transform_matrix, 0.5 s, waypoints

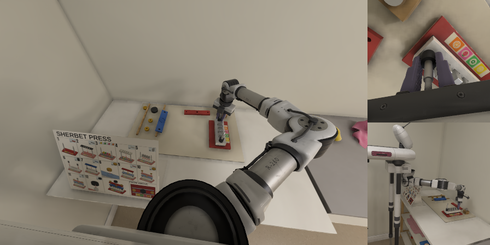R 796 -148 879, 1 0 -100, -55 -84 -1, 22. Base. Head 7 50. Camera 246 9 1462, 64 8 -77, 12 -99 0
matrix: 0.837 -0.548 0.006 0.796 -0.548 -0.837 0.003 -0.148 0.004 -0.006 -1.000 0.879; gripper: 0.022
base: 0.000 0.000 0.000
head: 0.122 0.871

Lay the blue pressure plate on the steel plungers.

matrix: 0.837 -0.548 0.005 0.796 -0.548 -0.837 0.002 -0.148 0.003 -0.004 -1.000 0.901; gripper: 0.033
